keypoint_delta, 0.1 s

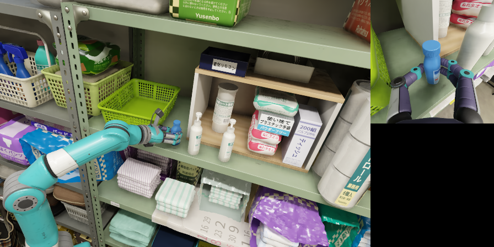R 10 458 677, 73 30 62, 65 0 -76, 23, tips 0 -18 121, 10 19 123, -10 19 123. Camera 1890, 5 52 85, 99 -10 0

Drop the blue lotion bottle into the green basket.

R499491482502496495485496519t500513495i500487496m500487496
